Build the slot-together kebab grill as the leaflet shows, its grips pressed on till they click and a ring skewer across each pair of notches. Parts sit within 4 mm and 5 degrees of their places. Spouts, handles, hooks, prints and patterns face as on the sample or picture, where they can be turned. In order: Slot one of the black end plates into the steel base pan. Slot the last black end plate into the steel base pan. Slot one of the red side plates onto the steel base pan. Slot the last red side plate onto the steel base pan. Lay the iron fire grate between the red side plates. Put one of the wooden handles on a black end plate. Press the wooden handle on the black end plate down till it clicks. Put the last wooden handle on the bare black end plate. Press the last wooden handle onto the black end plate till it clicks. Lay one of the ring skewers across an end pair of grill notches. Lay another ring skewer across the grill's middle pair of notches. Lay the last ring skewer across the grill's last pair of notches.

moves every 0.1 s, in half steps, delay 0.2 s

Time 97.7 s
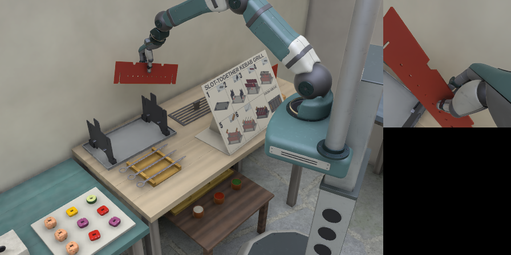C536 R444690615500598480431514571000t516543624i522555625m504555625e536603562

R435510452495502507500
R457518467
R477518483499500504500
R492508493
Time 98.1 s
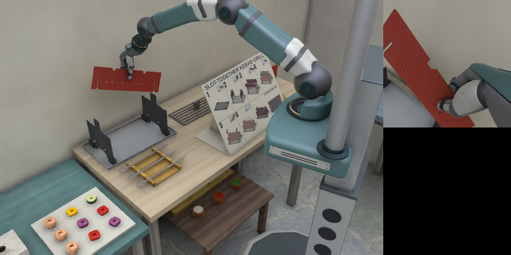C536 R431693606497597477431514571000t516543624i522555625m504555625e529610559

hold
R503494499
hold
hold
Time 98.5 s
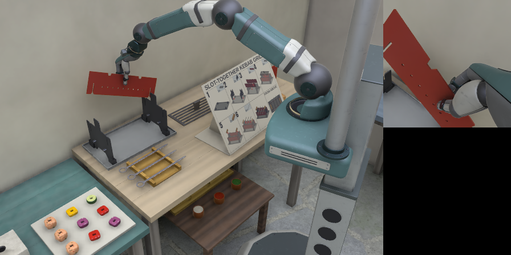C536 R429695604496597477431514571000t516543624i522555625m504555625e528611559

R507498505
R511502506
R508506503
R501508498499500502500
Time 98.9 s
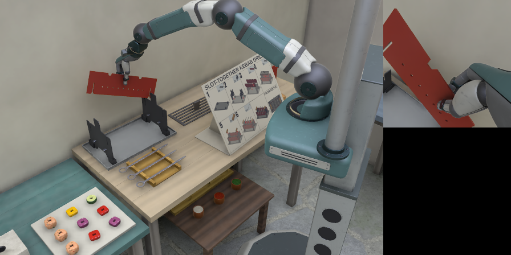C536 R430697605496597477431513571000t516543624i522555625m504555625e528611559

R496508494
R494508493
R493508491499500502500
R492512488
